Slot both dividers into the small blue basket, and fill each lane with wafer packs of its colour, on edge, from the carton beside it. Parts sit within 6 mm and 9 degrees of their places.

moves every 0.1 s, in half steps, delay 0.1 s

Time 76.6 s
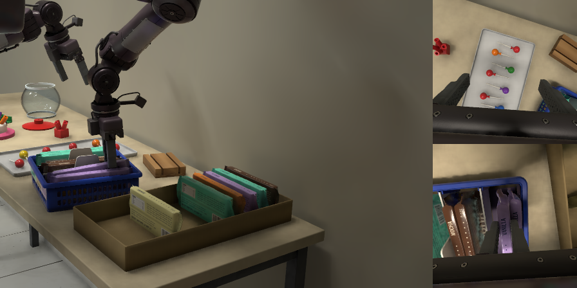C516 R441619599506600503545500411018e483511551 L401583686529593524574494433110e320566619

R498498500
hold
R498498500500500500506
hold
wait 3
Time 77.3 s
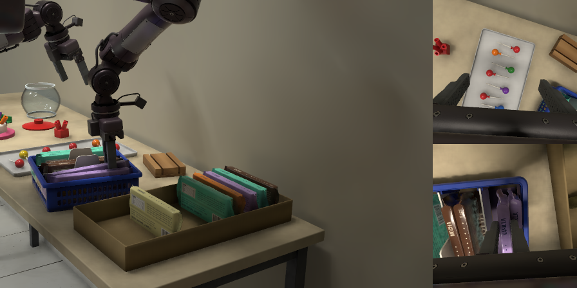C516 R441619599506600503545500410019e483511551 L401583686529593524574494433110e320566619

hold
R498496498e502494504
R498476498498500504500e504482500
R500456496498502508500
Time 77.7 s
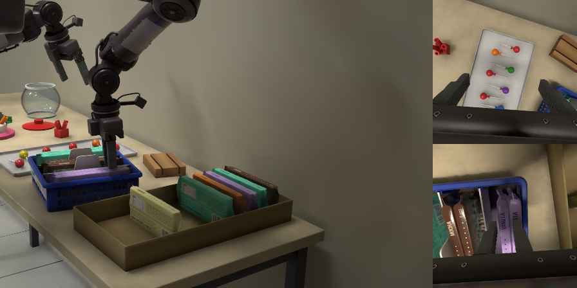C516 R441618599506600502545500411024e483511552 L401583686529593524574494433110e320566619

R527450483498518508500
R557456466496536508500
R581476452498548504500
R596494445500556502500
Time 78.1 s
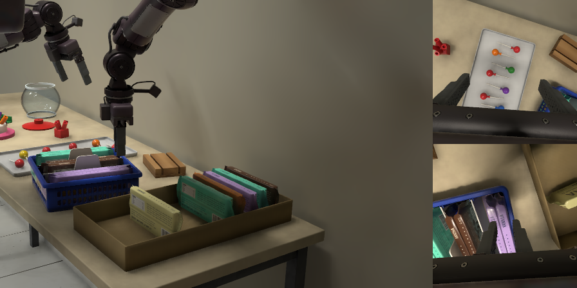C516 R450609594500600500527500404024e484504541 L401583687529593524574494433110e320566619

R602502443500558500500
R602502443500558500500
R600502443500558500500
R600502445498560498500
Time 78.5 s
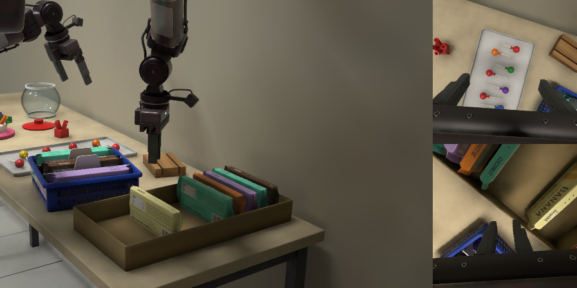C516 R472609581499600501483500401024e479499521 L401583686529593524574494433110e320566619

R600502445498560498500
R600500445500558500500
R596500445500556500500
R590500449500552498500
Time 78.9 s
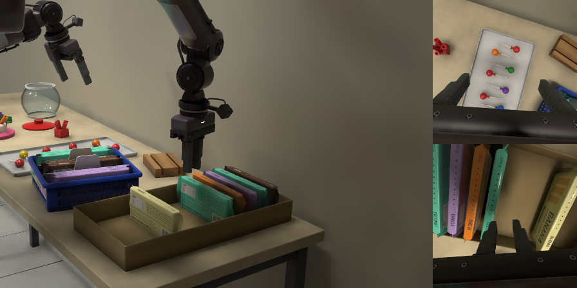C516 R495610569499600500441500419024e475497513 L401583686529593524574494433110e320566619

R567500462500540498500
R543500475500526500500
R520498489500512500500
R504498496498504498500
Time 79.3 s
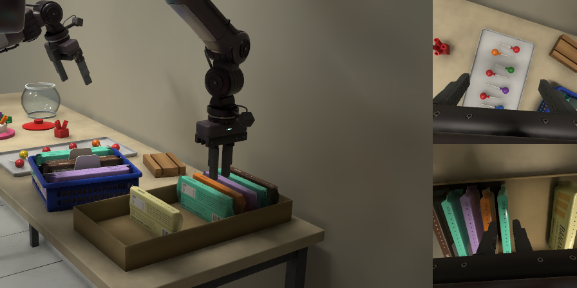C516 R509610561499600501422500438024e474497512 L401583686529593524574494433110e320566619

R496498500
hold
R496500500
R496512500
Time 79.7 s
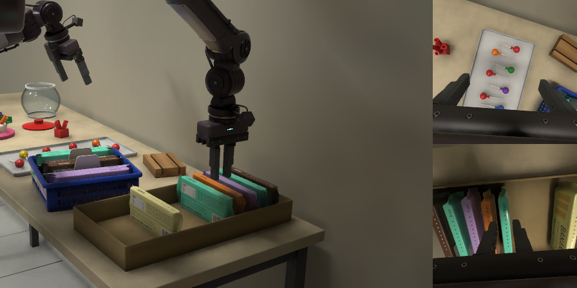C516 R509610561500600500421500439024e474497512 L401583686529593524574494433110e320566619

R496528500
R496538500e513504522
R498542500e511508524
R500534502e507512518
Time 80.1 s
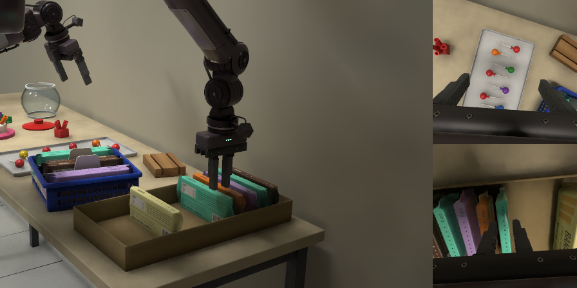C516 R509617561500600500421500438024e476498515 L401583686529593524574494433110e320566619

R494526498500498500491e506510514
R498510498e506504512
R498502500
hold
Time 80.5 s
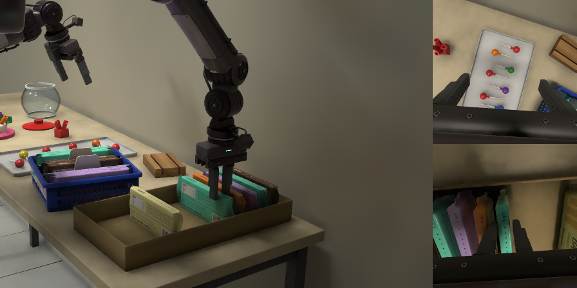C516 R509622561500600500422500438024e477500518 L401583686529593524574494433110e320566619

hold
hold
R496494500
R496474500
R498448500
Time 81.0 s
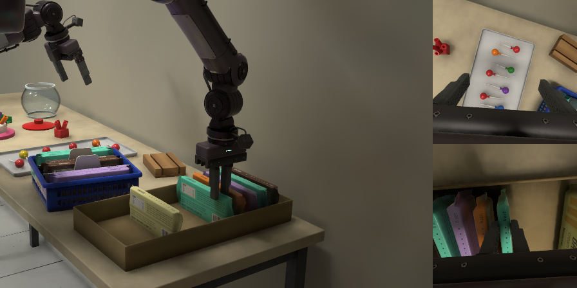C516 R509622561500600500422500438018e477500518 L401583686529593524574494433110e320566619

R498422500
R494400502
R482394513500494500500
R465404529500484500500
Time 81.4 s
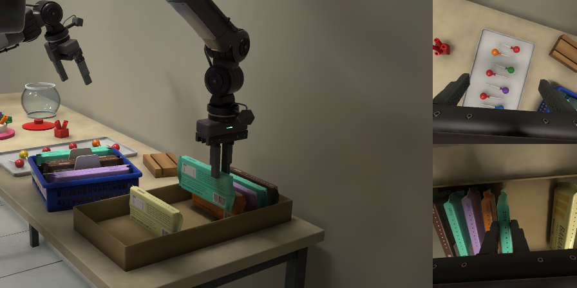C516 R508606561500600500422500438018e473495510 L401583686529593524574494433110e320566619

R438440552498470500500
R416474572498460500500
R406492579498454500500
R404496579500454498500
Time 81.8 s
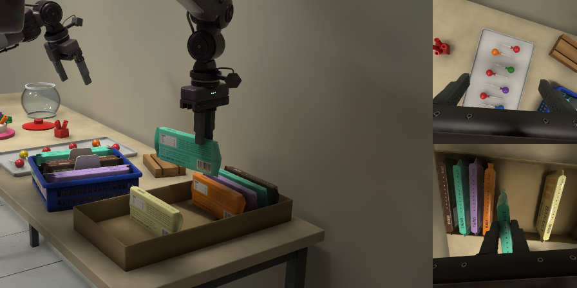C516 R496593572501600499437500423018e473494509 L401583686529593524574494433110e320566619

R404496579500454498500e534504563
R404494579500454500500e536504581
R404494579500454500500e535504589
R404496579500456498500
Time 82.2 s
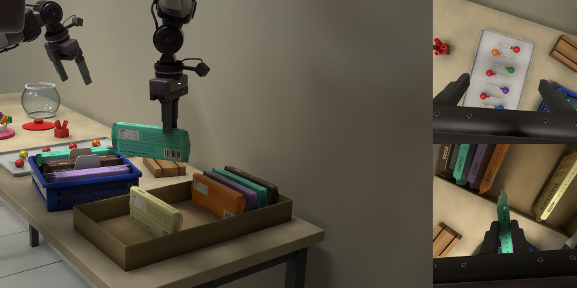C516 R476592590503600499468500405018e480495523 L401583686529593524574494433110e320566619

R406494579500456498500
R404494579500454500500e514500624
R404494579502454500500e504488636
R404494579502454498500e490476644 Le504502502
